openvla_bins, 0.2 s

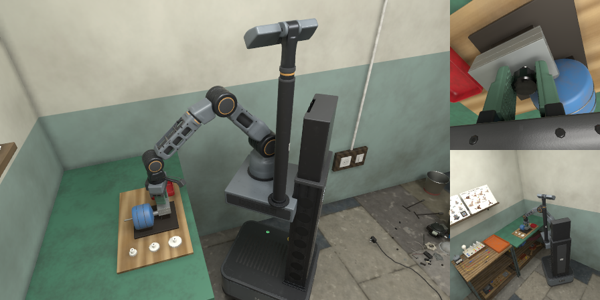R -259 198 1175, 5 83 56, 0 56 -83, 25. Base. Camera 931, -6 -82 -56

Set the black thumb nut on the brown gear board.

128 128 128 128 128 128 0 128 128 128
